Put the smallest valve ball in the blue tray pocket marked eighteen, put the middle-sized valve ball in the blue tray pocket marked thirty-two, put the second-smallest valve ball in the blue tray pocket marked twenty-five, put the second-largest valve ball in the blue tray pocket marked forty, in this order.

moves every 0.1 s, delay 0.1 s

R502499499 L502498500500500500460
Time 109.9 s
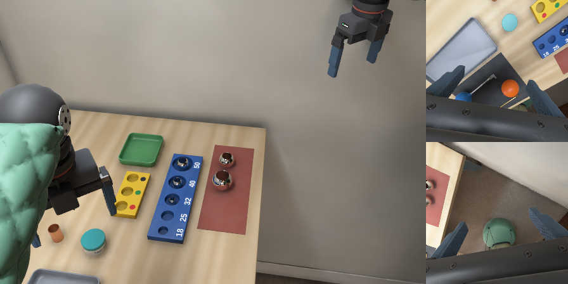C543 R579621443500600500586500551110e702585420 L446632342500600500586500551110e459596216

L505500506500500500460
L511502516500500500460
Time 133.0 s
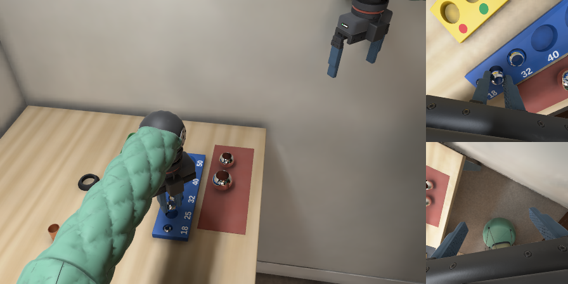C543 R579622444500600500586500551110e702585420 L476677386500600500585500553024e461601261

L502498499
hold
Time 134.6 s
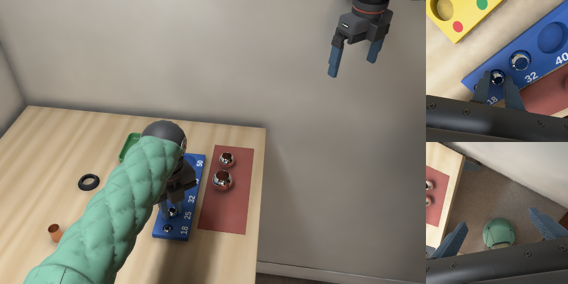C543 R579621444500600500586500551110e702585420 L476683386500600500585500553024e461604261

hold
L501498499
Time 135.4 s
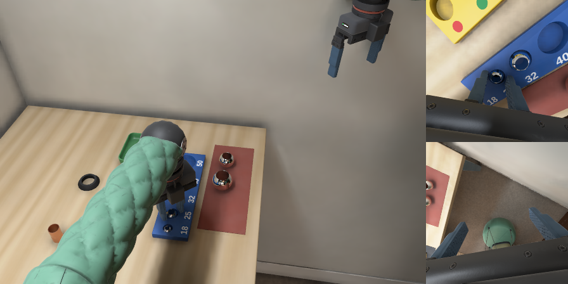C543 R579621444500600500586500551110e702585420 L476682386500600500585500553032e461603261

L510478511e507491520
L519477522
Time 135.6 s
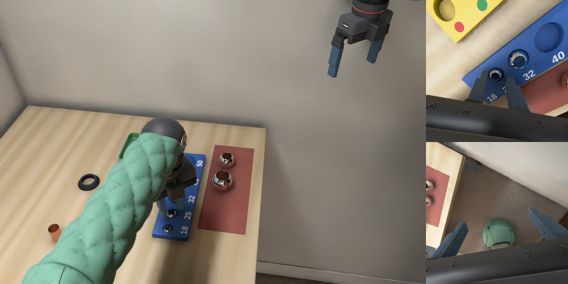C543 R579621443500600500586500551110e702585420 L477678387500600500585500553032e462601263

L525476531500500501500
L527479535
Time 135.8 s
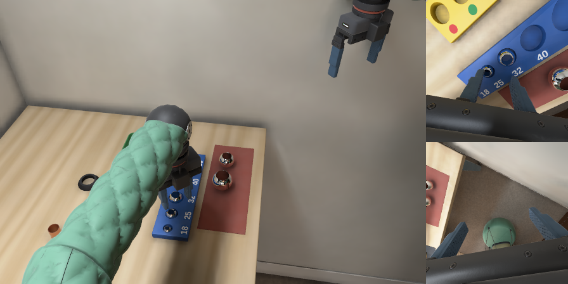C543 R579621444500600500586500551110e702585420 L482673393500600500585500553054e464598270

L531483539e519495547
L532489539e522496550
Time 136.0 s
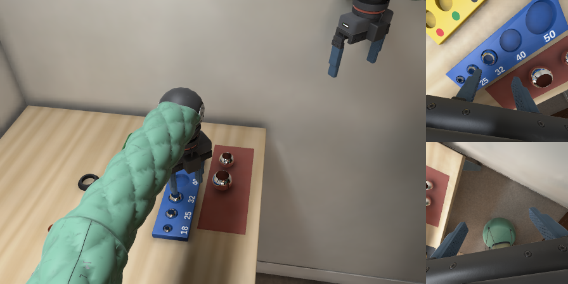C543 R579621444500600500586500551110e702585420 L488669401500600500585500553054e468597278

L532496540e523501550
L530503538e523507549
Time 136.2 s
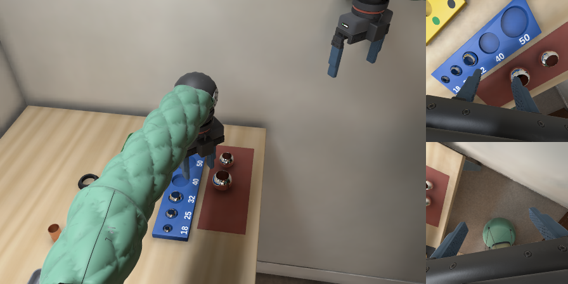C543 R579621444500600500586500551110e702585420 L494668410500600500585500553054e472595288

L529509537e523512546
L526513532e522514542
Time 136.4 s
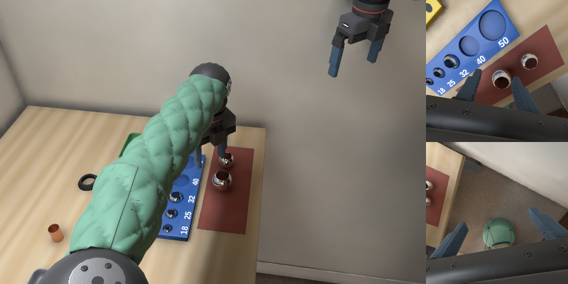C543 R579621444500600500586500551110e702584420 L501669419500600500585500553054e477596297

L520513524e518514532
L514509517501501500500e515512526
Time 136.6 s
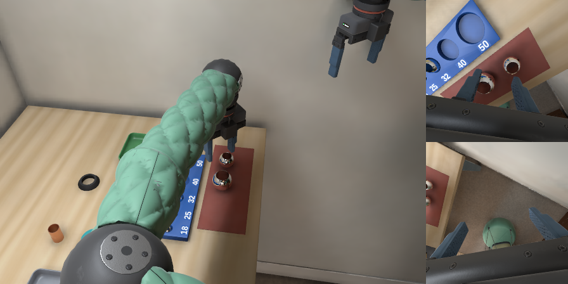C543 R579622444500600500586500551110e702584420 L506673425500600499585501553054e480598303

R500498498 L507505507
hold
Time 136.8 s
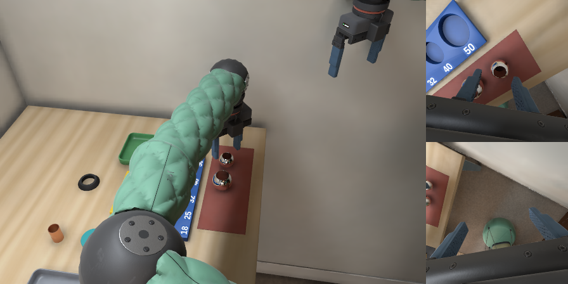C543 R579622444500600500586500551110e702585420 L509675429500600500585500552054e482599305

hold
hold
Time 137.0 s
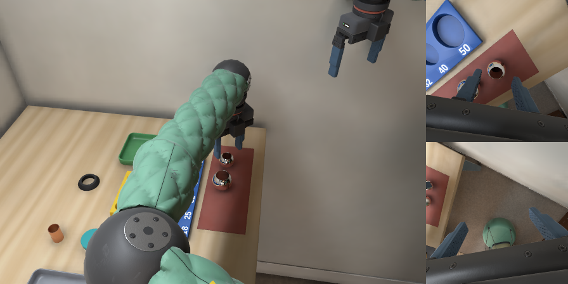C543 R579621444500600500586500551110e703585420 L509675429500600500585500552054e482599305

L500499500
L500499500
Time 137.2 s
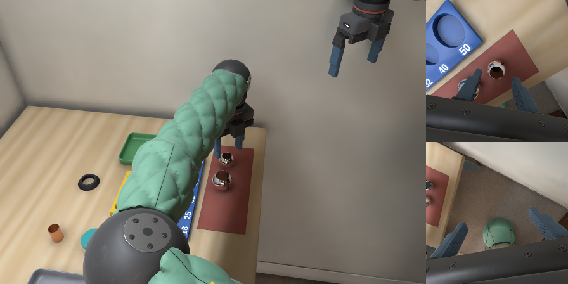C543 R579621444500600500586500551110e702585420 L509675429500600500585500552054e482599306

L500504499
L498513499500499500500
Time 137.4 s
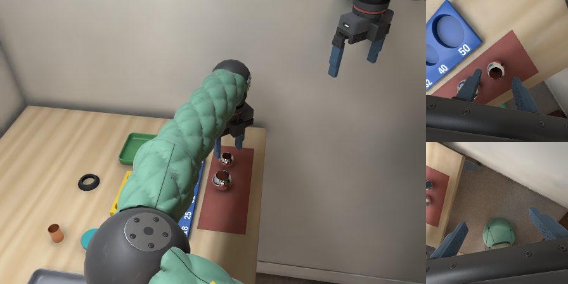C543 R579622444500600500586500551110e702585420 L509675429500600500585500552054e482599306

L498517499
L499514499
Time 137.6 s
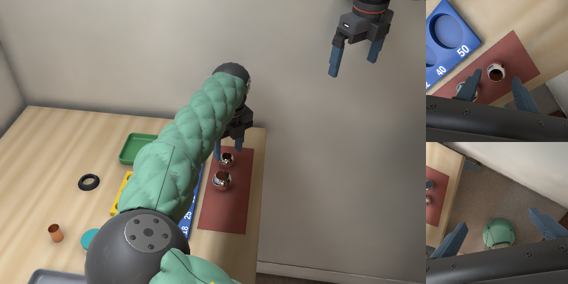C543 R579621444500600500586500551110e702585420 L508679429500600500585500553054e481602306

L500509499
L500504499
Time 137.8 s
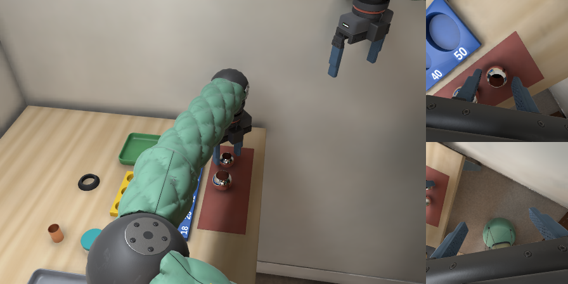C543 R579622444500600500586500551110e702585420 L508683429500600500585500553054e481603306

hold
hold
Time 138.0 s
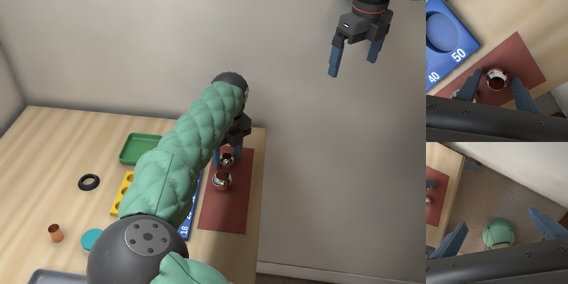C543 R579621444500600500586500551110e702585420 L508683429500600500585500553054e481604306

L500498499500500500481
hold
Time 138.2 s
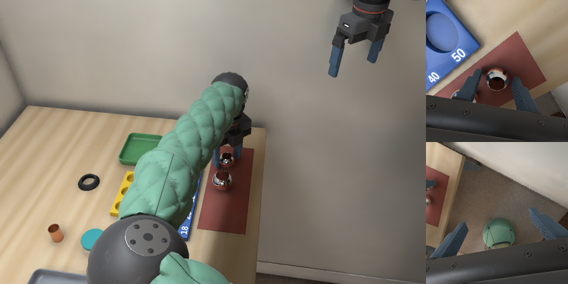C543 R579621444500600500586500551110e702585420 L508683429500600500585500553054e481604307

hold
hold
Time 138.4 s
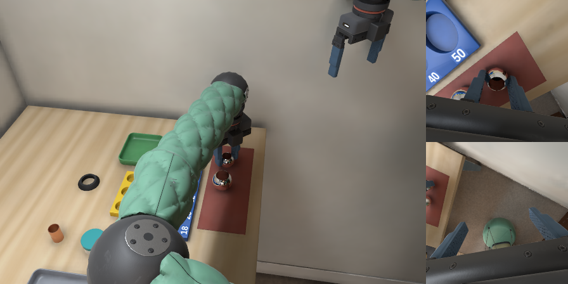C543 R579621444500600500586500551110e702585420 L508683429500600500585500553039e481604307

hold
L500498499500500500493
L500498499500500500504
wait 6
L499498498
hold
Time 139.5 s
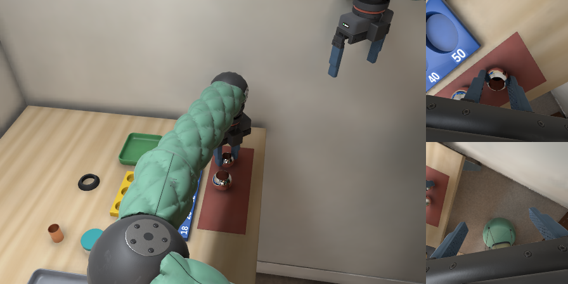C543 R579621444500600500586500551110e702585420 L508683429500600500585500553039e481604306

hold
hold
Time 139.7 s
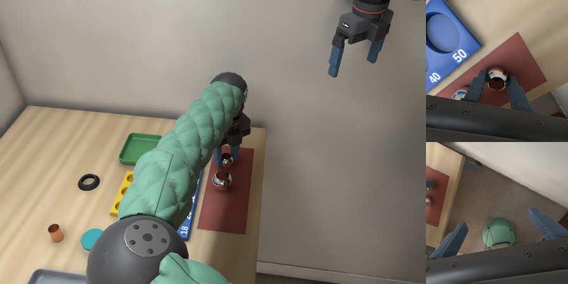C543 R579621444500600500586500551110e702585420 L508683429500600500585500553039e481604306

L500487499e505498506
L498477497
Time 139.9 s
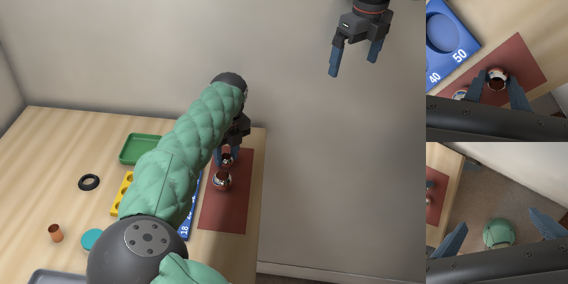C543 R579622444500600500586500551110e702584420 L508682429500600500585500553039e481602306

L487479490
L474490482
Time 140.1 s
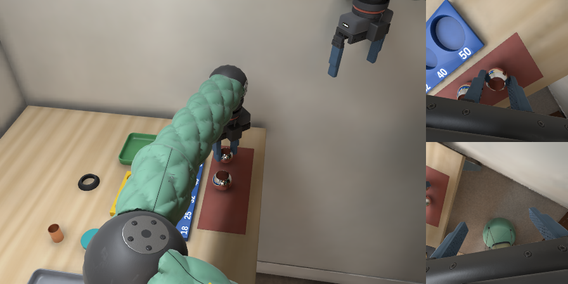C543 R579621444500600500586500551110e702584420 L505677427500600500585500553039e480600304

L465494477e488505483
L461495475e487505479
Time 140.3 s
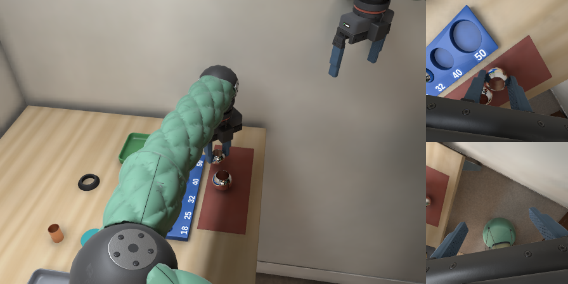C543 R579621444500600500586500551110e702584420 L498676423500600500585500553039e476600298

L460496475e488505480
L461499475e489506481
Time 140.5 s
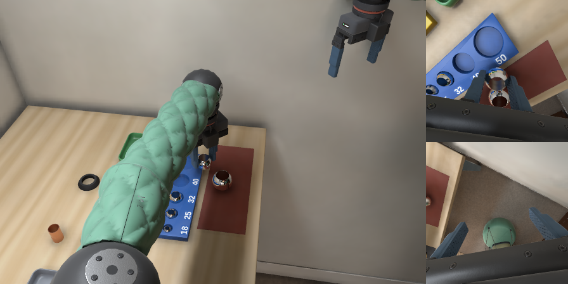C543 R579622444500600500586500551110e702585420 L489676417500600500585500553039e473600292

L470499480
L481499487
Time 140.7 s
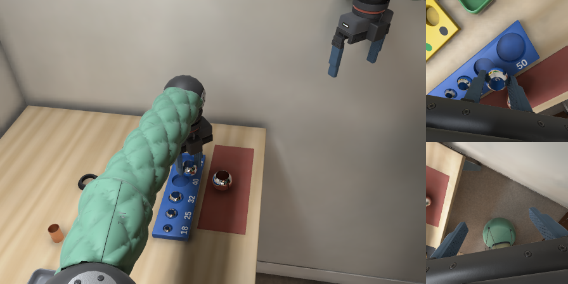C543 R579621444500600500586500551110e702585420 L481676412500600500585500553039e470600287

L491499493
R502499500
